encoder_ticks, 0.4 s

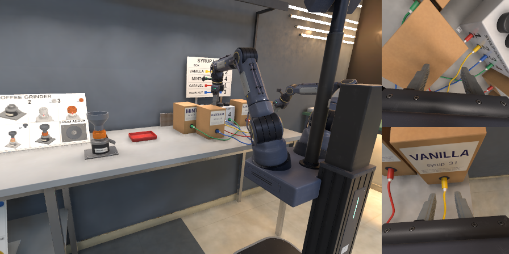R joints -107 -45 -103 92 -75 49 17, 568 -433 1003, 59 0 -81, 0 -100 0, 35. L joints -32 41 -25 62 2 71 53, 601 82 1102, 20 -13 -97, 65 -72 23, 60. Torso joints 523. Base. Camera -519 857 1293, 85 -45 -26, -46 -89 3
826,1531,882,3090,1196,2605,2241,35,1685,2519,1759,2752,2071,2852,2656,60,523,0,0,2048

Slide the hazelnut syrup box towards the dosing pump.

876,1558,921,3115,1228,2613,2223,35,1777,2501,1757,2710,2153,2947,2714,60,523,0,0,2048
